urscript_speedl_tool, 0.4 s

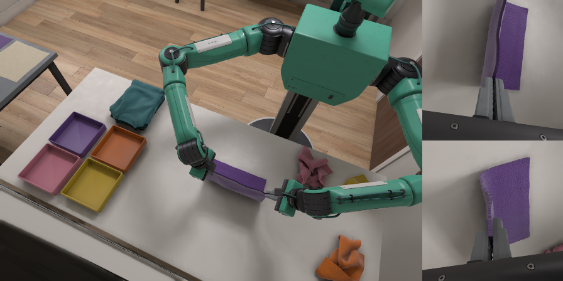R 35 915 388, 33 94 7, 40 -21 89, 3. L 248 882 288, -42 83 37, 39 -20 90, 2. Base. Camera 1049, 3 86 50, 100 -4 0

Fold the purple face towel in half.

speedl(in_tool([0.011, -0.095, 0.041, -0.05, 0.01, 0.02]), a=5) # right
rq_move(246) # right
speedl(in_tool([-0.023, -0.096, 0.036, -0.04, 0.01, -0.04]), a=5) # left
rq_move(248) # left
set_base([0.000, 0.000, 0.000])
